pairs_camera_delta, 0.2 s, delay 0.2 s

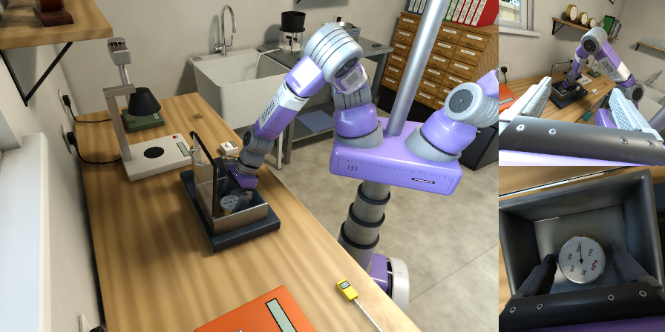R -56 115 945, -36 83 43, -43 -55 71, 86. L 485 -92 543, -90 -22 38, 43 -62 66, 94. Camera 739, 1 -79 -61

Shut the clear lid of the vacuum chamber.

R: position x=+2 y=-23 z=-16 rotation rx=+0.1 ry=+0.0 rz=+0.0
